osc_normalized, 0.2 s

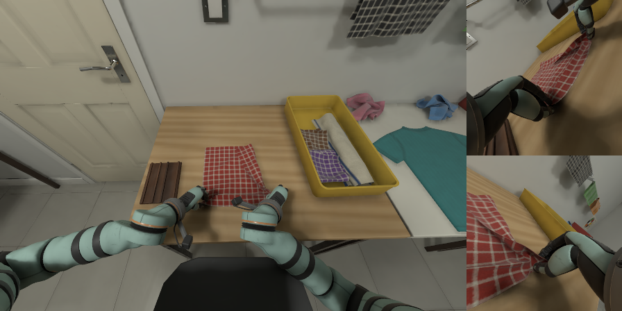R 365 -135 23, 33 -11 -94, 62 -72 30, 7, tips 13 29 105, 17 47 105, 3 49 105. L 348 96 19, 19 -19 -96, -87 43 -26, 3, tips 12 -31 104, 17 -46 105, 3 -48 105. Base. Head 0 46. Camera 141 1 550, 59 0 -80, 0 -100 0

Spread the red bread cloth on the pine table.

[0.015, -0.031, 0.004, 0.010, 0.015, 0.004, 0.63, 0.000, -0.006, -0.002, 0.001, 0.019, 0.003, 0.003, 0.012, -0.001, -0.012, -0.001, 0.000, 0.024, 0.039, 0.030, 0.71, 0.001, 0.006, 0.000, 0.001, -0.024, 0.006, -0.002, -0.011, -0.001, 0.000, 0.000, 0.000, 0.000, 0.000]
